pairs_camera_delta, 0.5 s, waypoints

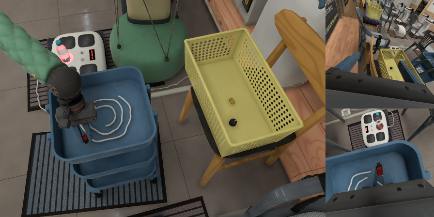R -249 94 841, 9 79 60, -97 21 -13, 16. L 578 -332 853, -11 99 -5, -99 -12 -6, 110. Camera 1471, 2 -47 -88

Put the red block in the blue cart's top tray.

R: position x=-10 y=+42 z=+37 rotation rx=+1.8 ry=-0.9 rz=+0.3 grip=+14 | L: position x=+0 y=+0 z=+0 rotation rx=-0.1 ry=+0.1 rz=+0.0
